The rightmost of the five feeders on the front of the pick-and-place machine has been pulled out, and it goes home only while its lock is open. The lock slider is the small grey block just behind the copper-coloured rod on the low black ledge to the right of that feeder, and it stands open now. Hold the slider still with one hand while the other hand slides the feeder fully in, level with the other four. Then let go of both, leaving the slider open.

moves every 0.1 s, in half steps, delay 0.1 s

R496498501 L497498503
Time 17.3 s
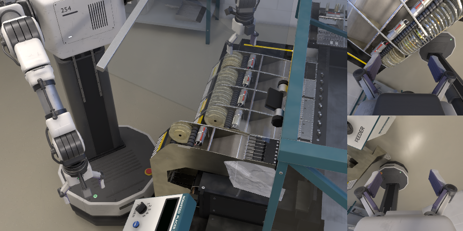C546 R419759418500600500413500451096e388658474 L550742569500600500413500452096e539668645

R499500504499498498500 L501500504499500502500
R505504509499498496493 L507506504497500505495
R514512521498494492500 L519516507493502512500
R525518530497492490487 L532526509489504520495
R535526540496488487500 L544536516485504527500
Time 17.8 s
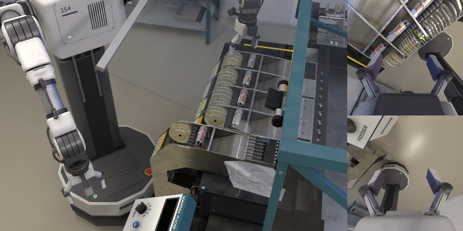C546 R422761421504600499414503448082e389657475 L554745569492600496412491453085e539675647

R542530546493486483493 L550542523482504530494
R546534549493484481500 L550544529478506533500
R546534551493482481494 L547544534477506534494
R548534551493482481500 L544542535477506534500
R548536551493482481493 L542536531476506532492
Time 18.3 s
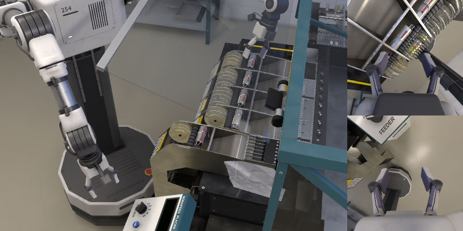C546 R434769432517598495423510437069e396656480 L566756576464591480418459461073e541683647

R549536548493484481500 L540528517477510529500
R549536546493484483500 L536522496480512525500
R552534541493484483493 L527518463485518521491
R553536541493484483500 L516512433490522515500
R557536538491484482493 L498506407496526509493
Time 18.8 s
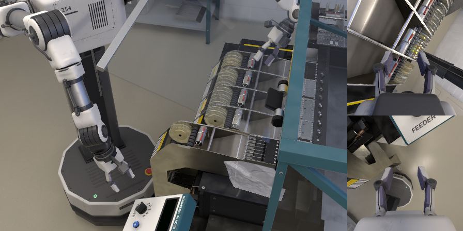C546 R445777442529595492432515428055e403659484 L575762574445579473425439476056e546673622

R558536535491484482500 L483502390503526503500
R558536533489482482494 L469500386510526497495
R560534528488482481500 L461498386512526492500
R561534522486482481497 L455498388511524488497
R561534518486484481500 L449500388510522485500
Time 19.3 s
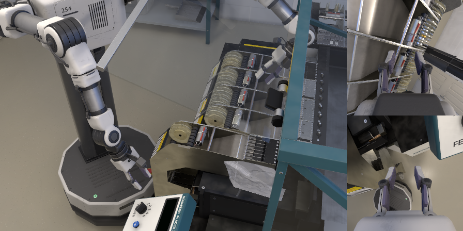C546 R461786450544589488446516417037e412670488 L570763545441580492420440491039e542677581

R560534514484484482500 L445502391511522482500
R559534510484486480500 L442502392511522482500
R556532505484486480500 L436502396511520480500
R553530503484486480500 L431502399510520478500
R551528504484486480500 L427502405508520477500
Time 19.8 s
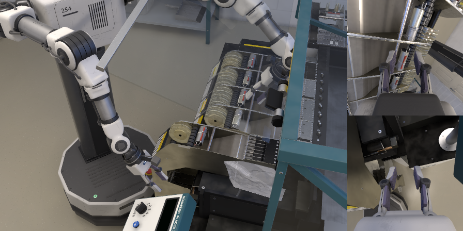C546 R473794451556581484457512411037e416680489 L558764521452587509412452500039e533675562

R551528504484486480500 L423504408507520475500
R551528502482488480500 L417506409505518474500
R549526503482488480500 L414506412504518472500
R544524502482490480500 L408506420502520472500
R538520503484490482500 L404506426502520470500
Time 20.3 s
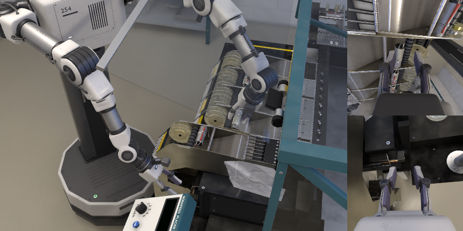C546 R485802452569570481468506405037e417694490 L540766499474594521405471512039e515671543

R530516502487494485500 L406506434498518471500
R519508501490496488500 L412506442498516471500
R511504501494498493500 L429504456498514478500
L448502471497510484500
L471500486
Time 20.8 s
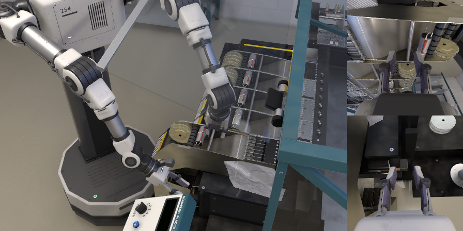C546 R491805452576562479473500404037e416705491 L520768485499597523404493526039e494666529

L486500496
hold
L499498502500500500500
hold
hold
hold
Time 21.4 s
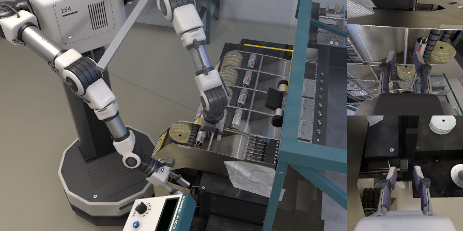C546 R492805452576562479473500404037e416705491 L518768483501598522404495527039e490666528

R497496503 L497498503
R495494506 L495496504
hold
hold
hold
R506506500 L499508504496502499500
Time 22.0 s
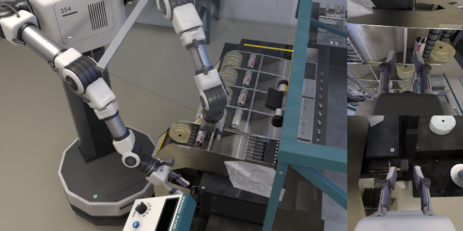C546 R491805452576562479473500404037e417704491 L517768483501598522404495527039e490665528

R514512498 L498520509491502498500
R524520497 L500532513487500498500
R530522495 L499536511486500496500
R528522496498500499500 L499536511489500497500
R524518495 L498532509491500496500
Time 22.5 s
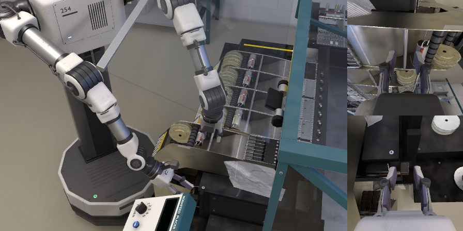C546 R496808451576562479473501404037e416712492 L518773485502599515404498528039e490665528

R514512498 L500522506
R508506500 L497516505
hold
hold
hold
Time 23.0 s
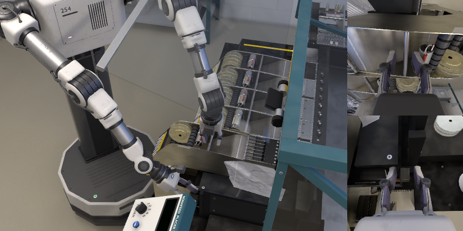C546 R500812450576561478473500404037e414721494 L518778486504599511404501528038e491666528

R495498504500500500472 L497500503500500500461
hold
hold
hold
hold
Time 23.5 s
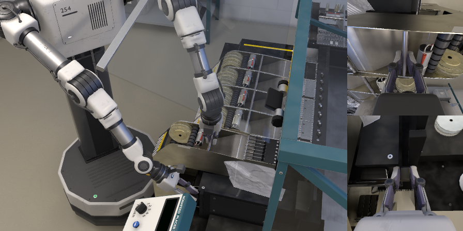C546 R500812450576562479473500404022e414721494 L518779486504599511404501528009e491666528

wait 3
L508498498
L519498494
L540498488
L559498481
L572498477
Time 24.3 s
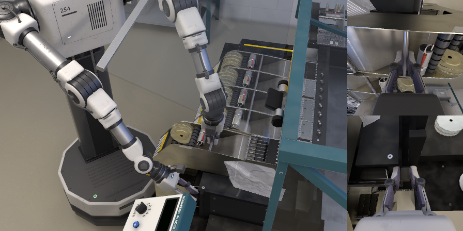C546 R500812450576561479473500404022e414721494 L520779486503599512404500528008e493668529

L578498475
L576498476
L574498476
L565498481
L556498484
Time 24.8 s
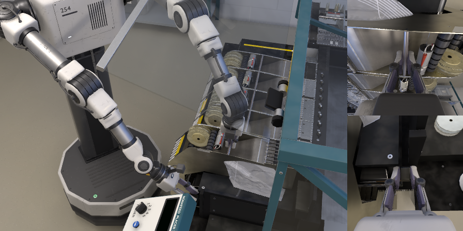C546 R500812450576561479473500404022e414721494 L536779481503599513404499528008e501680531

L540498488
L529498492
L519498493
L511498495
hold
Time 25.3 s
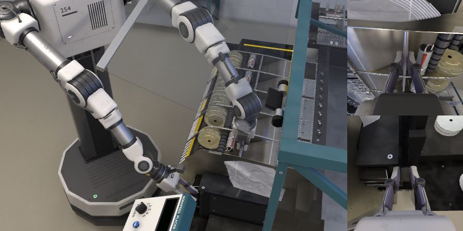C546 R500812450576561479473500404022e414722494 L544779479503599513404499528008e505690532

hold
hold
R496498501498500501514 L513498496497500497530
hold
hold
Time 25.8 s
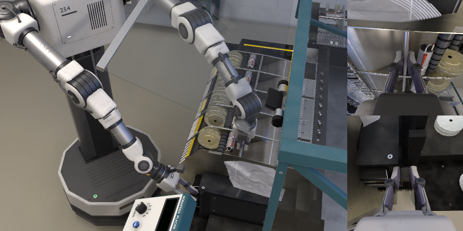C546 R500812450576561479473500404024e414722494 L545779478503599512404500528017e505691532

hold
R494494508 L493490504
R486488510 L493480504
R470474513 L492466502
R451458516 L493448504
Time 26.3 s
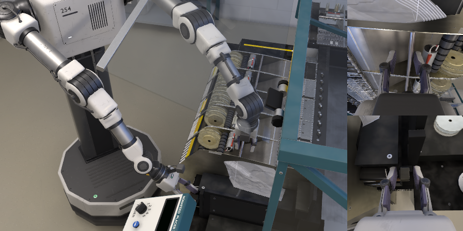C546 R499811450576562478473499404036e415716493 L546777478504599511404501528039e505687532

R433444521 L491432505
R422436525 L489422505
R426440524 L489424505
R443454519 L491426505
R466472512 L493438504
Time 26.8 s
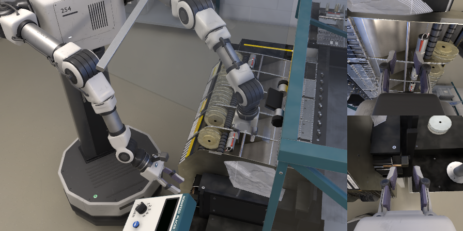C546 R484798455576561478473499404036e417692490 L545762478504599511404501528039e504673534

R485488506 L493454504
L495472504501500502500
hold
L496494501
hold
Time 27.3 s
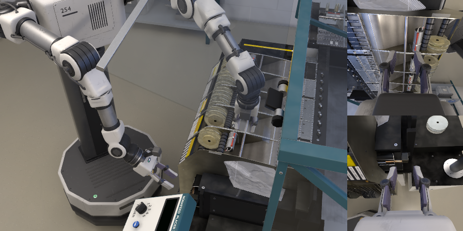C546 R481796456576561478473499404036e417690490 L544754478503599511404500528039e503668534

hold
hold
hold
L495498504
hold
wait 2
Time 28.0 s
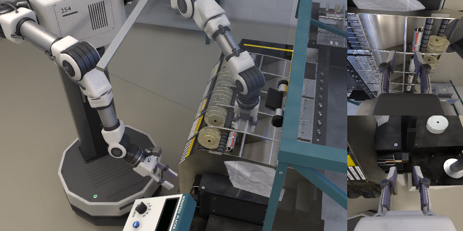C546 R481796456576561478473499404036e417690490 L544754478503599511404500528039e503668534

hold
hold
hold
hold
hold
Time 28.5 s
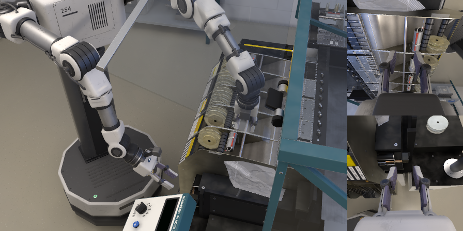C546 R481796456576561478473499404036e417690490 L544754478503599511404500528039e503668534

hold
hold
hold
hold
hold
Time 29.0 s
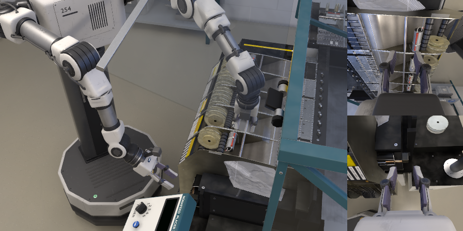C546 R481796456576561478473499404036e417690490 L544754478503599511404500528039e503668534

done
